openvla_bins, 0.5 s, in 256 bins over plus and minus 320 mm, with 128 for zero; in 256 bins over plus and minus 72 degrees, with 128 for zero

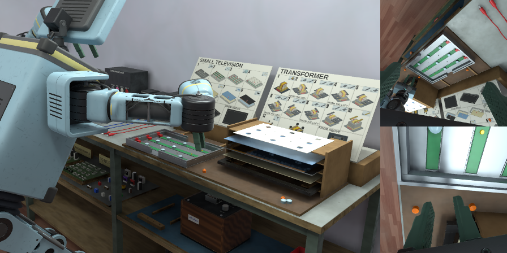R 37 73 1464, 15 97 20, 41 -24 88, 27. L -420 -298 1651, 42 91 6, 24 -18 95, 110. Base. Camera 1353, 3 -96 -28

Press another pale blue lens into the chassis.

163 138 85 130 122 132 62 128 128 128 128 128 128 255 128 128 128
